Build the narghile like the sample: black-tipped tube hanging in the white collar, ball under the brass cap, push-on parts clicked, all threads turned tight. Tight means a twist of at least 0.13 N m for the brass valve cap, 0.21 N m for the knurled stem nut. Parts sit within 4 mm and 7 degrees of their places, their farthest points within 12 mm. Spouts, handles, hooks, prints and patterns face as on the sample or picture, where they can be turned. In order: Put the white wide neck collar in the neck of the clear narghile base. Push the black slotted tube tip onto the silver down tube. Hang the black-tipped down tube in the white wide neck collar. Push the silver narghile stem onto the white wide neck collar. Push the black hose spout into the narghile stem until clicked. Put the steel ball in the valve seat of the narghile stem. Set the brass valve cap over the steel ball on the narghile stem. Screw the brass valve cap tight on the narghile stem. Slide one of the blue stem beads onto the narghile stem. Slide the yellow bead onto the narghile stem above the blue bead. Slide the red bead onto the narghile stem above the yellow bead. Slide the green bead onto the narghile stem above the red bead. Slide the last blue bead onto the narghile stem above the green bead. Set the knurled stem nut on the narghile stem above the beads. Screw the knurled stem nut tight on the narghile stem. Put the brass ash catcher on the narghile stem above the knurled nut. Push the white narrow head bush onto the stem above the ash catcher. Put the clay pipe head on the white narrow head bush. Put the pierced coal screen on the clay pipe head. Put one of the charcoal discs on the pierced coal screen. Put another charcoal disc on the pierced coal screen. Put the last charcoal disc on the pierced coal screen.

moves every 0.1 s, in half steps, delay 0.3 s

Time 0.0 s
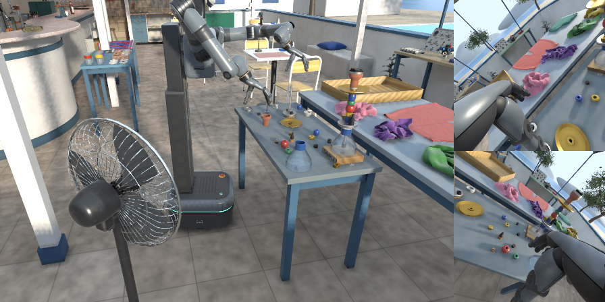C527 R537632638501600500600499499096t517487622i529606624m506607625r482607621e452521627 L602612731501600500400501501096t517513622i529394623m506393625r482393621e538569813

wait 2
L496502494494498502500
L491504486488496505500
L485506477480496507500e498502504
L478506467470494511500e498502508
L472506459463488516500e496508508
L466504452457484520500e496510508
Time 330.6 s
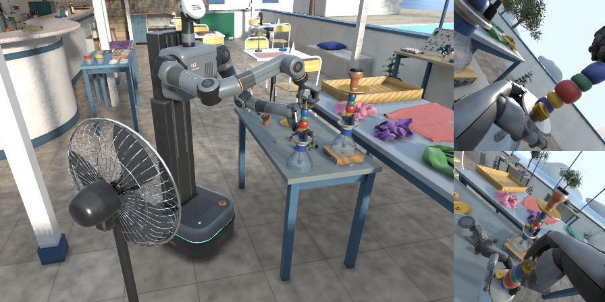C527 R588620592498600507597500526023t516525623i525565624m506564623r487540563e482597564 L586666595449509414414489550080t519499626i529395624m506412625r483403621e522651708

R500500500498580502500t502512497i499493498m500495498r500500499
R500500500498540500500t500501500i500499500m500499500r500500501
R502500500500494500500t500499500i500501500m500501500
R502502500500446502500t500498500i500501500m500501500
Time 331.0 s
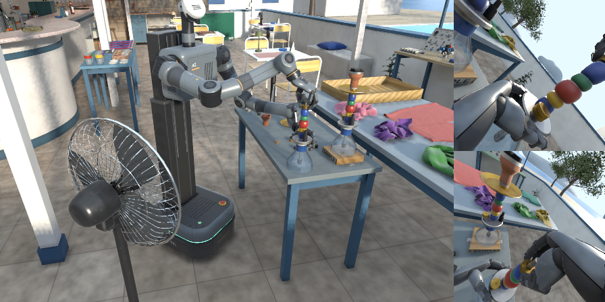C527 R587620592504600506587500451023t516525623i525565624m506564624r487540560e483600565 L586666595449509414414489550080t519499626i529395624m506412625r483403621e522651707

R502502500500412502500t500498500i500502500m500502500
R502502500502396502500t500498500i500503500m500502500
R504500500502392500500t500496500i500504500m500504500
R504500500502392500500t500497500
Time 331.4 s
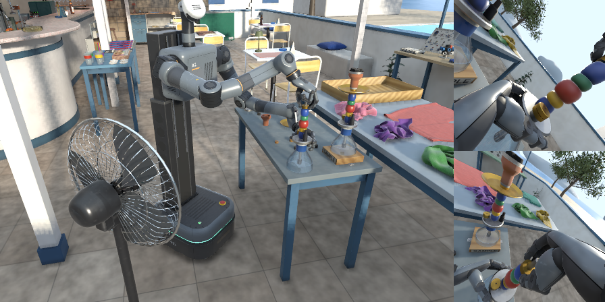C527 R588620592502600506594500467027t516523623i525567624m506567624r487540561e483600565 L586666595449509414414489550080t519499626i529395624m506412625r483403621e522651707

R504500502502396500500t501506500i500496500m500496500r500500505
R504500502502406500500t501506500i500496500m500496500
R502500502502420500500i500496500
R500500502502452500500t500501500i500498500r500500502
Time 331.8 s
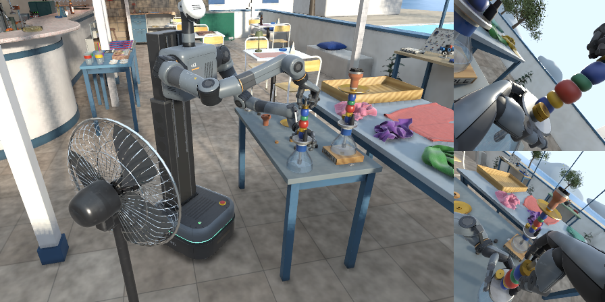C527 R588621593496600506589501545034t516520623i526571624m506570624r487540561e482597564 L586666595449509414414489550080t519499626i529395624m506412625r483403621e522651707

R502502500500490500500t500507499m500498500r500501500
R502502496498532500500t501516496i500495498m500495498r500500497
R502502496498566500500t502525493i499491497m500491496
R500502498498588500500t502525493i499491497m500492496r500500497
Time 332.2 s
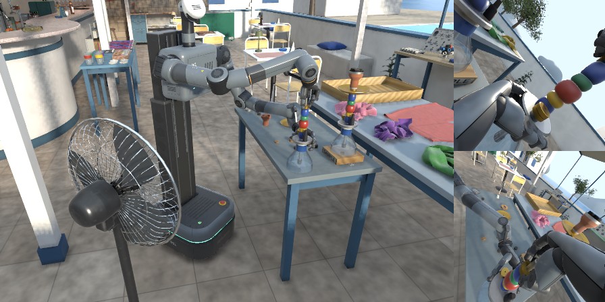C527 R588620593494600505559499581028t517521624i525566624m506566624r487540566e492589575 L586666595449509414414489550080t519499626i529395624m506412625r483403621e522651707

R500502498498600500500i499490497m500491497r500500497
R500502500500606500500r500500497
R500502500500610500500r500500497
R500502498498608500500r500500497
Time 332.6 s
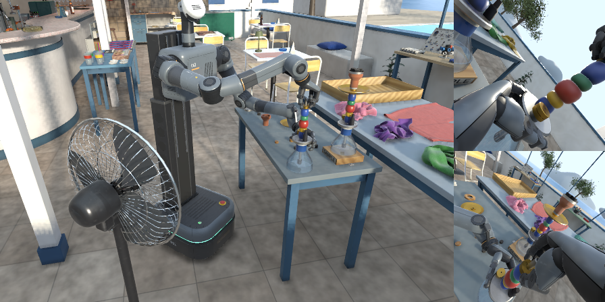C527 R588620592496600506587500549023t516525623i525565624m506564623r487540563e484596566 L586666595449509414414489550080t519499626i529395624m506412625r483403621e522651708

R500502500498600500500t504521494
R500500500498572500500t502510498i500495499m500495499r500500499e525492527
R500500500500532500500t500499500i500501500m500499500r500500502
R502502500500482502500m500501500r500500502
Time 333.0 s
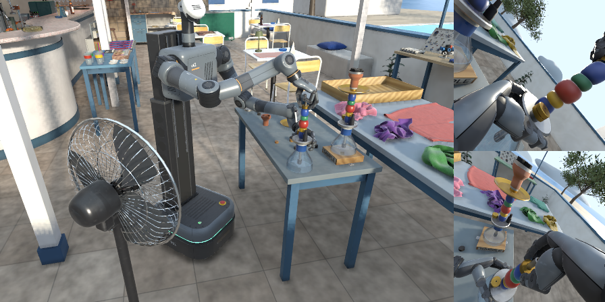C527 R587620592503600507593500462023t516525623i525565624m506564624r487541559e481599564 L586666595449509414414489550080t519499626i529395624m506412625r483403621e522651707

R502502500500438502500t500498500i500502500m500502500
R502502500500408500500t500498500i500502500m500502500
R504502500502394500500t500497500i500503500m500503500
R504502500502392500500t501497500i500505500m500506500r500500503
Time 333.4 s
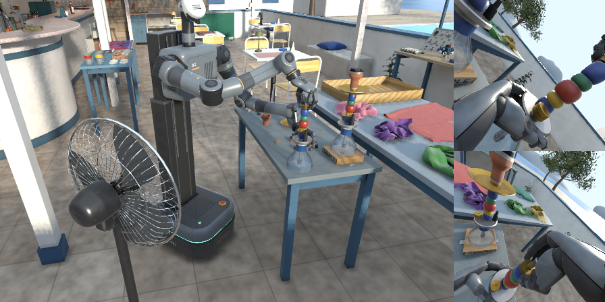C527 R588620592503600506589500454027t515523623i525567624m506566624r487541561e484599566 L586666595449509414414489550080t519499626i529395624m506412625r483403621e522651707

R504500500502392500500t501498500m500505500r500500504
R502500500502398500500t501506500i500497500m500495500r500500506
R502498502502408500500i500497500m500495500r500500504
R502500502500426500500m500495500
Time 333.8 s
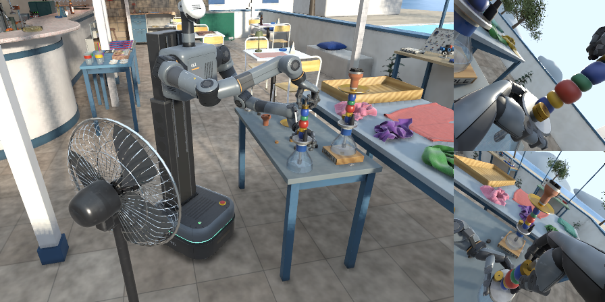C527 R588621593498600506595500530034t516520623i526571624m506571624r487540562e481597563 L586666595449509414414489550080t519499626i529395624m506412625r483403621e522651707

R502500502500458498500t500499500i500497501m500496500
R502500500500498500500
R502502496498540502500t500501499i500496500
R502504494498570502500t500507499i500499499
